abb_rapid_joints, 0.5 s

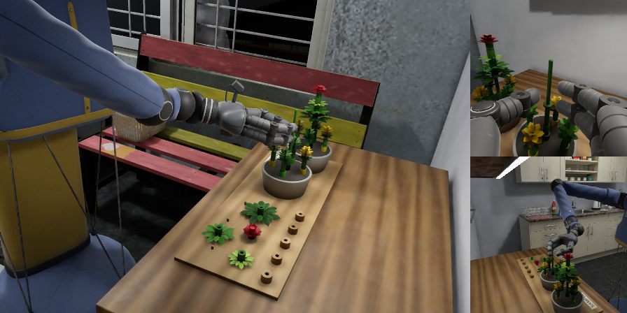R joints 107 17 -127 122 21 -51 -170, 741 255 183, 67 72 -19, 73 -68 0, 23, tips 0 -24 176, 15 22 178, -15 22 178. Torso joints 589. Base. Camera 1231 -527 571, -56 69 -46, 75 66 8
MoveAbsJ [106.7,16.9,-127.2,121.8,20.7,-51.3,-169.8], vmax, fine, tool0;
g_MoveTo 22.9;
Set_thumb [0.0,-23.5,176.5];
Set_index [15.2,22.0,178.1];
Set_middle [-15.2,21.8,178.1];
Set_torso [588.5];
Set_base [0.0,0.0,0.0];

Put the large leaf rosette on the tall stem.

MoveAbsJ [117.4,17.2,-123.4,122.0,-13.5,-38.1,-138.9], vmax, fine, tool0;
g_MoveTo 25.7;
Set_thumb [0.0,-25.2,176.5];
Set_index [15.2,24.0,178.1];
Set_middle [-15.2,23.2,178.2];
